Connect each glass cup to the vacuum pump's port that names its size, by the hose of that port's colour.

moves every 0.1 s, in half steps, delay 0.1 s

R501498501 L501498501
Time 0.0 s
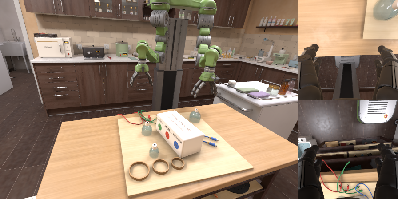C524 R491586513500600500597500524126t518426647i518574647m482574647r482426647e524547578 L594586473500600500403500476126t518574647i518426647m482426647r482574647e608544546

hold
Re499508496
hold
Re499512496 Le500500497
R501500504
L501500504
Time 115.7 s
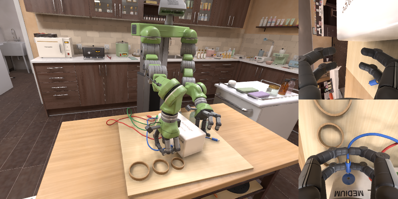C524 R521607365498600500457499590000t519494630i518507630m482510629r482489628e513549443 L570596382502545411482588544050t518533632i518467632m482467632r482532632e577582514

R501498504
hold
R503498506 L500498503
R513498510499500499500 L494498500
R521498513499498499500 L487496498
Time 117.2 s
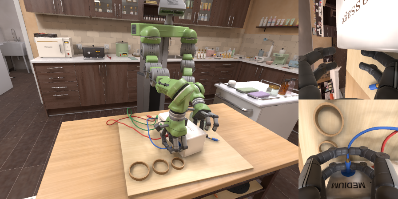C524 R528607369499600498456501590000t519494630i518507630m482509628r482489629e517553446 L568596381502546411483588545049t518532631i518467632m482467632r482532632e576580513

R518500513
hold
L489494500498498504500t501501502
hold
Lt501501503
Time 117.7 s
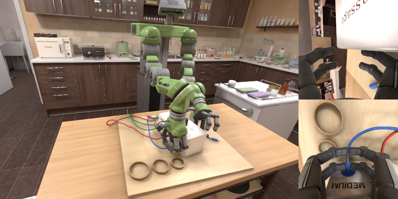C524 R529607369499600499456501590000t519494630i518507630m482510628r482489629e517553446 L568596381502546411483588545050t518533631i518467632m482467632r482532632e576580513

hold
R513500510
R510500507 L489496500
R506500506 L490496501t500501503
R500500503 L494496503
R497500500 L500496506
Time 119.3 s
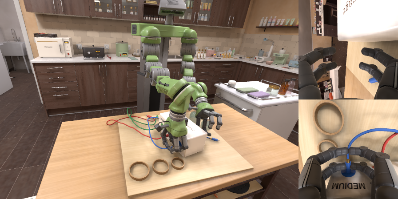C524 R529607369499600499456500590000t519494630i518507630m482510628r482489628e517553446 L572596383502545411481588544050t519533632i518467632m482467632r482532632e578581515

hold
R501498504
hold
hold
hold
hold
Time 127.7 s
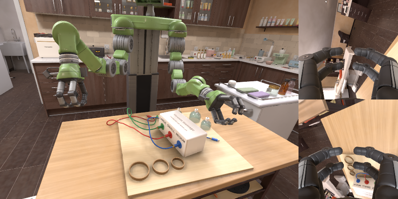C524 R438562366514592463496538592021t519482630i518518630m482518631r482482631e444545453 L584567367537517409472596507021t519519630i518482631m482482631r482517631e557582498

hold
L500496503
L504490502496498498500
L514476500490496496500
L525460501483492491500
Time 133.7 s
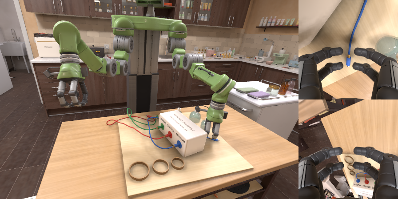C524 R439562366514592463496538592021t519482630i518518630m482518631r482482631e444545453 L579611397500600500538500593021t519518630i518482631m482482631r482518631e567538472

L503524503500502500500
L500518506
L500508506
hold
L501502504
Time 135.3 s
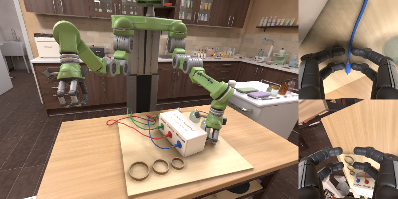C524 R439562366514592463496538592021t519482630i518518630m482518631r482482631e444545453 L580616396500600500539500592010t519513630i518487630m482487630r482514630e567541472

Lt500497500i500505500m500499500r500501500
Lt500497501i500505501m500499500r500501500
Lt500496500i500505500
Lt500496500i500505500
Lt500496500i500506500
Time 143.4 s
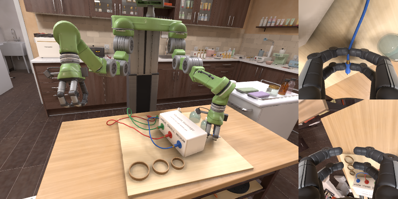C524 R439562366514592463496538592021t519482630i518518630m482518631r482482631e444545453 L580611396500600500539500592000t517508630i518494630m482489629r482511629e567541473

L500474506498498504500
L504452510497490520500
L507434516495484538500
L508424520492480549500
L509426524493478554500
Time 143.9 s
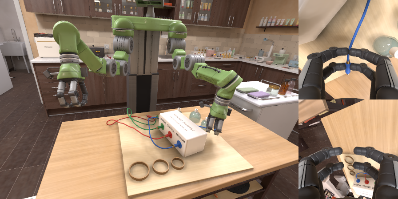C524 R439562366514592463496538592021t519482630i518518630m482518631r482482631e444545453 L580600398482598496530509595000t517508630i518494630m482489629r482511629e574534477

L509434530495480555500
R500498503 L508444531496480554500
L506454533496480554500
L506460535497482555500
L508470537497482555500
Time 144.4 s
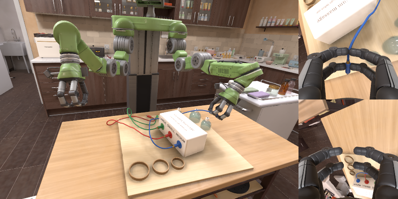C524 R439562366514592463496538592021t519482630i518518630m482518631r482482631e444545453 L581584404440578484503523597000t517508630i518494630m482489629r482511629e585536486

L508476537499482557500
L506486538499482557500
L505494540499484557500
L503502538499484557500
L503510538499484557500
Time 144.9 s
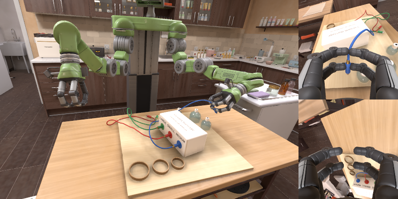C524 R439561366514592463496538592021t519482630i518518630m482518631r482482631e444545453 L581579412415545472479520596000t517508630i518494630m482489629r482511629e591545494

L502518537500484555500
L501524533502484554500
L500524523502486542500
L500520514502490528500
L498510507500496514500
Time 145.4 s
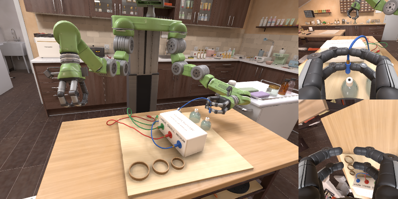C524 R439561366514592463496538592021t519482630i518518630m482518631r482482631e444545453 L582582420409503458458504591000t517508630i518494630m482489629r482511629e591559503

hold
hold
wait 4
L499498501
hold
hold
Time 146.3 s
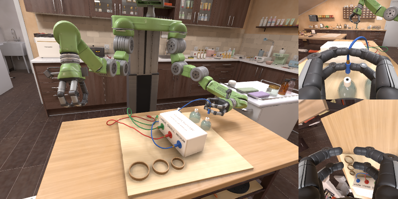C524 R439561366514592463496538592021t519482630i518518630m482518631r482482631e444545453 L582583420410497457456502590000t517508630i518494631m482489629r482511629e591560504

hold
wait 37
L496510501501500501500
L494522500
L497522500
L499516501
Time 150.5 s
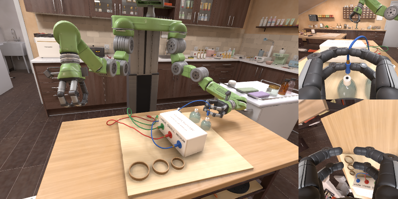C524 R439561366514592463496538592021t519482630i518518630m482518631r482482631e444545453 L581587420410497457457501590000t517508630i518494631m482489629r482511629e591562503

L500512503
L500512503
L498522504
L498532504
L498542504
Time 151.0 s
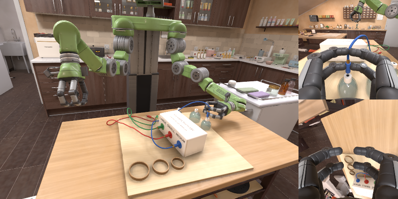C524 R438561367514592462496538592021t519482630i518518630m482518631r482482631e444545453 L581588420410496456456502590000t517508630i518494631m482489629r482511629e592562502

L498548504
L496542504
L496528504
hold
hold
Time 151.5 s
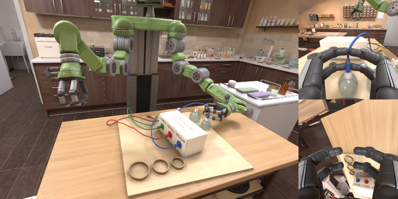C524 R438561367514592463496538592021t519482630i518518630m482518631r482482631e444545453 L581591420410497456456502590000t517508630i518494631m482490629r482511629e593563501

L496520504
L496512504e496514504
L496504504e493516507
L496494504e493514507
L496490504e496510504
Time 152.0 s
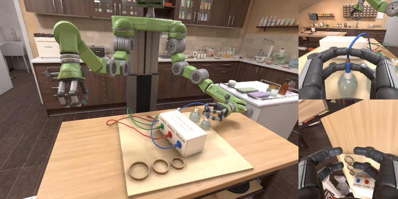C524 R439562366514592463495538592021t519482630i518518630m482518631r482482631e444545453 L581591420410498456456501590000t517508630i518494631m482490629r482510629e592565502

L498488504
hold
L500494506
L498496504
Le502508496
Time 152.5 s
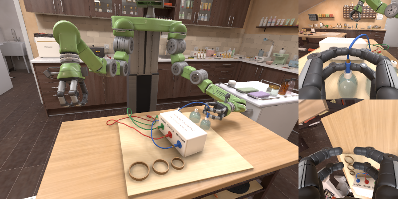C524 R439561366514592463496538592021t519482630i518518630m482518631r482482631e444545453 L581590420410497457456501590000t517508630i518494631m482490629r482510629e591566503

hold
hold
hold
L500502503
L500508503
L500508503
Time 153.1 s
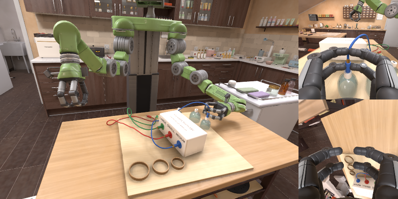C524 R439561366514592463496538592021t519482630i518518630m482518631r482482631e444545453 L581590420410497457457501590000t517508630i518494631m482490629r482510629e591566503

L500506503
hold
hold
hold
Lt501477480
Lt501483486i500526477m500525481r500475481
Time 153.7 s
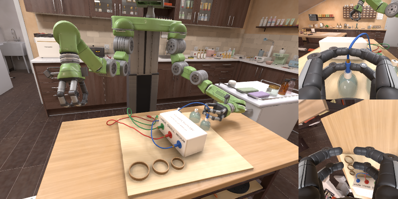C524 R439561366514592463496538592021t519482630i518518630m482518631r482482631e444545453 L581591419410497456456501590000t517508630i518494631m482490629r482510629e591567503

Lt501498496i500506493m500508495r500492495
Lt501509500i500490499m500494501r500506501
Lt501511501i500487500m500492502r500508502
Lt500511501i500486501m500491502r500508502
Lt500504500i500493501
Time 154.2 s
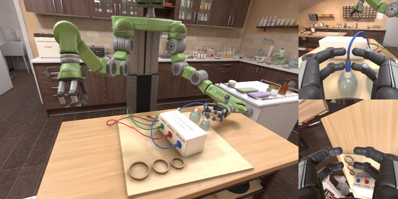C524 R439562366514592463496538592021t519482630i518518630m482518631r482482631e444545453 L581591420410497456456501590019t518518631i518483630m482483630r482517630e591567503

Li500498500m500498500r500502500
L500498506i500501500m500501500r500499500
L508498509r500499500
L524500513t500499501r500499500
L553500527
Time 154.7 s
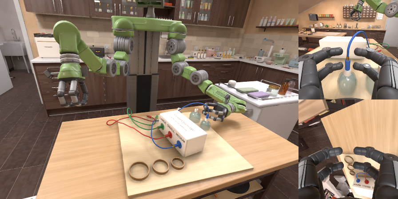C524 R439561366514592463496538592021t519482630i518518630m482518631r482482631e444545453 L583591421410497457456501590021t518518630i518482630m482482631r482518631e593566503

L576500541501500499500
L561490549513498488500
L527478551525496474500
L489474555533496465500
L459474556539494463500
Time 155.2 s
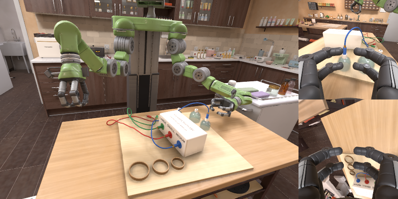C524 R439561366514592463495538592021t519482630i518518630m482518631r482482631e444545453 L594589433413518455453494588020t518518631i518482630m482482631r482518631e593562513

L435478554539492463500
L421482548539492463500
L409486538539492463500
L400490529539492463500
L393496522539492463500
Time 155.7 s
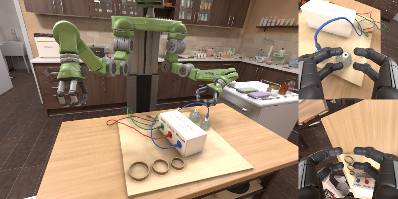C524 R439561366514592463496538592021t519482630i518518630m482518631r482482631e444545453 L573586444431562463441482578020t518518631i518482630m482482631r482518631e570563528

L388500516536492463500
L385506510533492465500
L387514506532490467500
L390522503530488465500
L394530502528486465500
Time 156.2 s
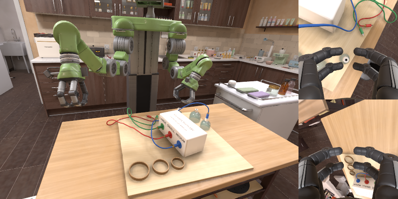C524 R439562366514592463496538592021t519482630i518518630m482518631r482482631e444545453 L547589447458588480428481567020t518518631i518482630m482482631r482518631e559566529

L397540499528486465500
L402548497528484462500
L418554495525484462500
L439554497519484465500
L465540501512488475500
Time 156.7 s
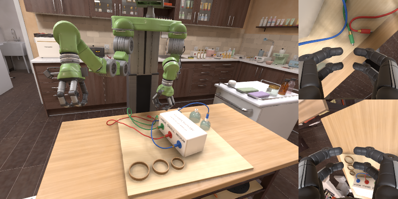C524 R439562366514592463496538592021t519482630i518518630m482518631r482482631e444545453 L521604446496600502414496550020t518518631i518482630m482482631r482518631e544562517

L484522504506494486500
L497508506
hold
L503500503
hold
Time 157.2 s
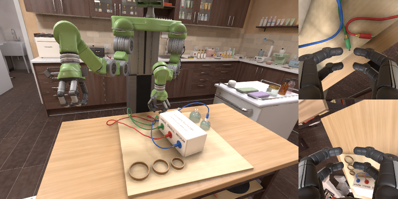C524 R439561366514592463496538592021t519482630i518518630m482518631r482482631e444545453 L520607447502600505412500548020t518518631i518482630m482482631r482518631e542562515

hold
hold
L501500501
L504500502
Le499514490
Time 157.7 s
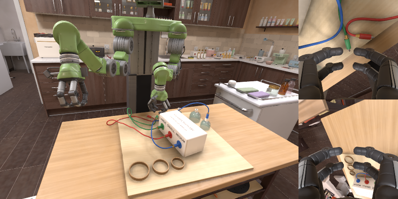C524 R439562366514592463496538592021t519482630i518518630m482518631r482482631e444545453 L520607446502600505412500548020t518518631i518482630m482482631r482518631e542562515

hold
Le497510491
hold
L500508503
L499524501499498499500
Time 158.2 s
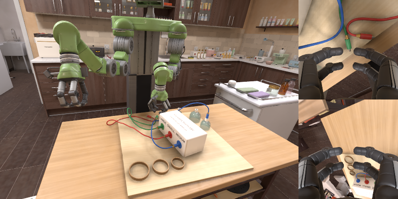C524 R439562366514592463496538592021t519482630i518518630m482518631r482482631e444545453 L520608446502600505412500548020t518518631i518482630m482482631r482518631e542563515

L500532500
L500528500
L501522501
L501514504
L501508504
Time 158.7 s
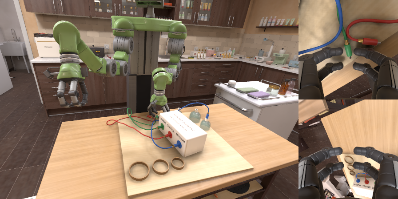C524 R439562366514592463496538592021t519482630i518518630m482518631r482482631e444545453 L519615446503600505412500547020t518518631i518482630m482482631r482518631e542568515

hold
L501500501
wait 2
Lt500496500i500505500m500505500r500495500
hold
Lt500496500m500505500r500495500
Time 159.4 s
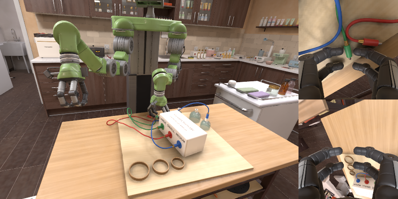C524 R439562366514592463496538592021t519482630i518518630m482518631r482482631e444545453 L519616446503600504412500547014t518515631i518485630m482485631r482515631e542568515

Lt500497500i500505500m500505500r500495500
Lt500497500r500496500
Lt500499499i500504498m500504498r500496498
Lt500493495i500512492m500512492r500488492
Lt500488491i500521485m500519486r500481486
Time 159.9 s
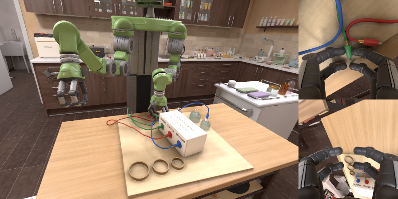C524 R439562366514592463496538592021t519482630i518518630m482518631r482482631e444545453 L519616446503600504412500547009t518513630i518488630m482492629r482508629e542568515

L501496501500504500500t500486490i500522484m500519486r500481486
L503488503500512500500t500485490i500523485m500519487r500481487
L510486504500526500500t500485491i500522486m500518488
L520488506500538500500
L528492509500544500500t500486492i500521487m500517489r500483489
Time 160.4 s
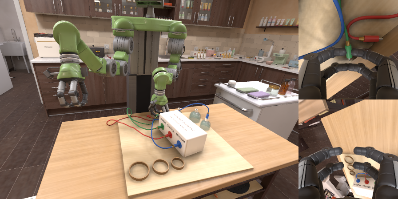C524 R439562366514592463496538592021t519482630i518518630m482518631r482482631e444545453 L521614446504600504422500562006t518511629i518490629m482495627r482506628e543568515

L535496513500548500500t500488493i500519488m500515490r500485490e511502514
L536498515500548500500t500489494i500517490m500513492r500487492e514502517
L535498513500548500500t500491495i500515492m500510494r500489494
L532502513500548500500t500492496i500513493m500509495r500491495
L529504511501548499500t500493496i500512494m500507496r500492496
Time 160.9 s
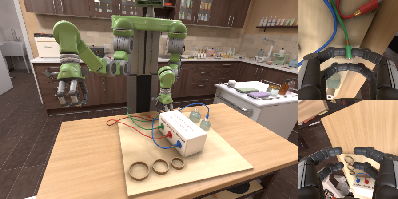C524 R439561366514592463496538592021t519482630i518518630m482518631r482482631e444545453 L530613449505600502453500588006t518512630i518489630m482495628r482506628e546569519

L523508506501540499500t500494496i500511494m500506496r500493496e504508504
L511510503500530500500t500494497i500510495m500505498r500494497e503506503
L504508502500518500500t500495497i500509495r500495497
Lm500504498
hold
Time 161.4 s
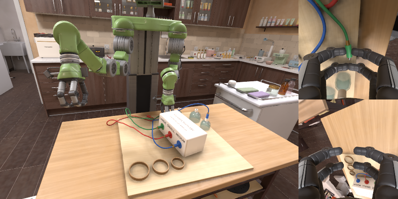C524 R439562366514592463496538592021t519482630i518518630m482518631r482482631e444545453 L533615449506600501480500598007t518512630i518489631m482494628r482506629e547572522

Lr500496497
hold
Lt500497499i500504498m500502499r500498499
Lt500500501i500501500m500500501r500499500
Lt500501500i500499500m500499500r500501500
Lt500502500i500499500m500498500r500501500
Lt500502499i500498499m500498499r500502500
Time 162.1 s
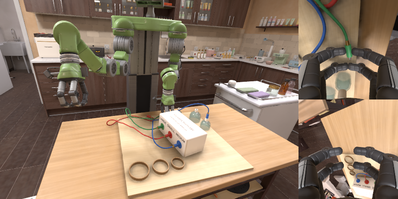C524 R439562366514592463496538592021t519482630i518518630m482518631r482482631e444545453 L533615449506600501479500598010t518514631i518488631m482493629r482507629e547572522

Lt500503499i500498499m500497499r500503499
Lt500506499i500494499m500492500r500509500
Lm500491502r500509501
Lt500502500i500497500
Lt500499500
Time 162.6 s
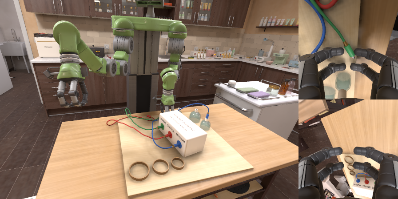C524 R439562366514592463496538592021t519482630i518518630m482518631r482482631e444545453 L533615449506600501479500598022t518520630i518482630m482485629r482515629e547572522

L499490501499498501500m500498501r500502501
L496474501500494503500
L484468498498490504500
L468478492497486506500
L456488489498486507500
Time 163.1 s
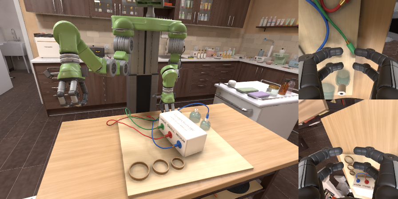C524 R439562366514592463496538592021t519482630i518518630m482518631r482482631e444545453 L531611449503600501474500597021t518519630i518482630m482482631r482518630e546569520

L459490489498486507500
L473494495498488504500
hold
L500498503
hold
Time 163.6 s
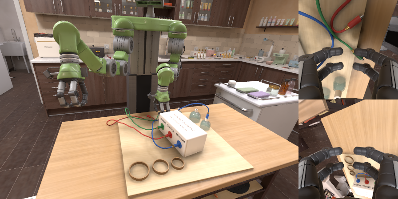C524 R439562366514592463496538592021t519482630i518518630m482518631r482482631e444545453 L523609446500600500465500594021t518519630i518482630m482482631r482518630e544567518

hold
hold
hold
hold
L498498504500490500500
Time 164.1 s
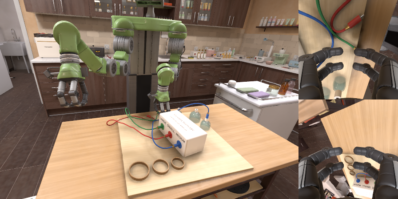C524 R439562366514592463496538592021t519482630i518518630m482518631r482482631e444545453 L523609446500600500465500594021t518519630i518482630m482482631r482518630e545567518

L496498504500480500500
L494498506500468500500
L493498507500458500500
L490498507500454500500e499496501
L490500507500454500500e496504498
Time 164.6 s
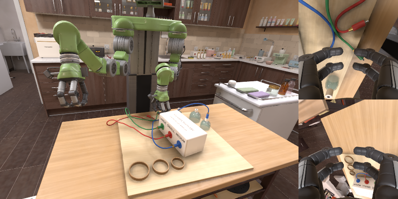C524 R439562366514592463496538592021t519482630i518518630m482518631r482482631e444545453 L521609447500600500441500581021t518519630i518482630m482482631r482518630e544565519

Re500498497 L490498507500454500500e496506498
L490498507499454501500e499498501
Re500496500 L491498505499454501500e497502500
L493500507500456500500e497502500
L493500507500464500500e497498500
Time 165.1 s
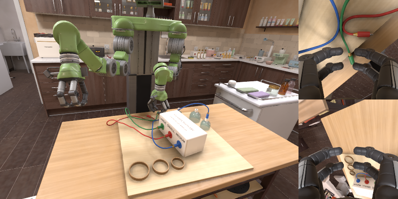C524 R439562366514592463496538592021t519482630i518518630m482518631r482482631e445545453 L519609448500600500412500548021t518519630i518482630m482482631r482518630e543566519

L494498506500474500500e497496497
L497498503500486500500
hold
hold
hold
